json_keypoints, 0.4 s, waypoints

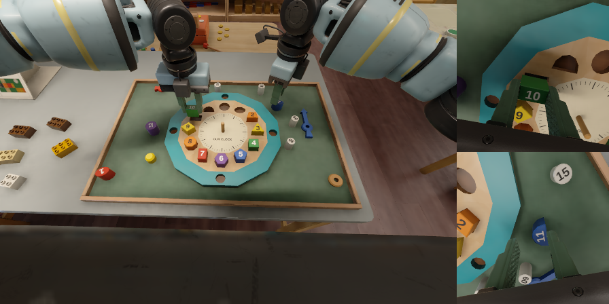R 610 -131 69, 0 0 -100, 89 -46 0, 35. L 558 110 67, 0 1 -100, -2 -100 -1, 32. Base. Head 1 60. Camera 213 1 423, 50 1 -87, 2 -100 0
{"right": {"points": [610.2, -131.3, 188.6, 586.1, -118.3, 68.6, 634.8, -143.8, 68.6]}, "left": {"points": [558.0, 109.4, 186.6, 557.3, 84.2, 66.4, 558.1, 135.8, 66.7]}, "base": [0.0, 0.0, 0.000], "head": [0.025, 1.047]}

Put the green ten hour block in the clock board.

{"right": {"points": [614.4, -138.0, 182.6, 591.5, -124.9, 62.3, 639.9, -151.2, 62.9]}, "left": {"points": [557.2, 106.4, 184.1, 556.9, 83.6, 64.1, 557.0, 128.9, 64.0]}}
